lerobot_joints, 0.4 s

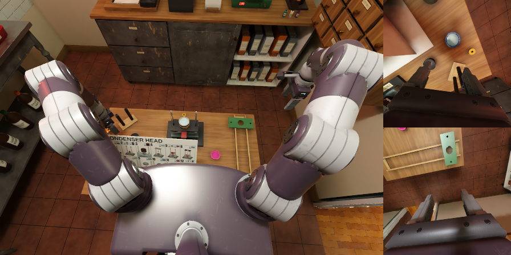R joints 27 32 30 68 0 51 64, 481 -402 313, 0 0 -100, 100 -1 0, 67. L joints 38 45 34 78 1 23 -82, 387 442 150, 0 -1 -100, 67 74 -1, 76. Torso joints 838. Base. Head 3 63. Camera 6 3 934, 45 2 -89, 5 -100 0
{"right_j1.pos": 27.0, "right_j2.pos": 31.5, "right_j3.pos": 30.1, "right_j4.pos": 67.6, "right_j5.pos": 0.1, "right_j6.pos": 50.9, "right_j7.pos": 63.6, "right_grip.pos": 71, "left_j1.pos": 38.2, "left_j2.pos": 45.2, "left_j3.pos": 33.7, "left_j4.pos": 78.0, "left_j5.pos": 1.5, "left_j6.pos": 23.3, "left_j7.pos": -81.9, "left_grip.pos": 81, "t1.pos": 837.9, "forward.pos": 0.0, "left.pos": 0.0, "turn_left.pos": 0.0, "pan.pos": 2.9, "tilt.pos": 63.0}

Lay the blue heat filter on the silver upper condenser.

{"right_j1.pos": 27.0, "right_j2.pos": 31.6, "right_j3.pos": 30.1, "right_j4.pos": 67.5, "right_j5.pos": 0.0, "right_j6.pos": 50.9, "right_j7.pos": 63.6, "right_grip.pos": 71, "left_j1.pos": 45.6, "left_j2.pos": 58.9, "left_j3.pos": 32.8, "left_j4.pos": 67.8, "left_j5.pos": 0.4, "left_j6.pos": 20.3, "left_j7.pos": -88.2, "left_grip.pos": 81, "t1.pos": 838.0, "forward.pos": -0.1, "left.pos": 0.1, "turn_left.pos": 0.0, "pan.pos": 2.9, "tilt.pos": 62.9}
